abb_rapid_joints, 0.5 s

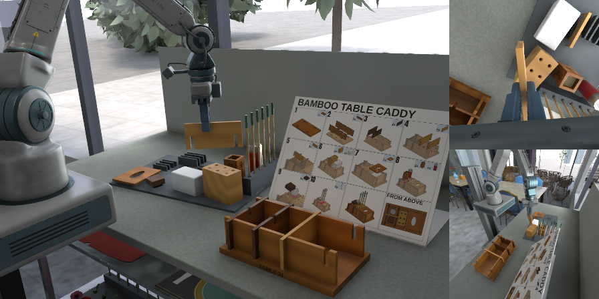R joints -23 29 -42 115 27 46 17, 497 -89 1024, 0 0 -100, 80 60 0, 7. Torso joints 598. Base. Camera -325 -913 1345, 69 65 -32, 66 -75 -7
MoveAbsJ [-22.5,29.1,-42.3,115.1,27.4,45.9,17.4], vmax, fine, tool0;
g_MoveTo 6.9;
Set_torso [598.1];
Set_base [0.0,0.0,0.0];

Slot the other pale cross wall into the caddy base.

MoveAbsJ [-3.2,29.1,-37.8,114.7,25.0,44.2,-11.2], vmax, fine, tool0;
g_MoveTo 0.2;
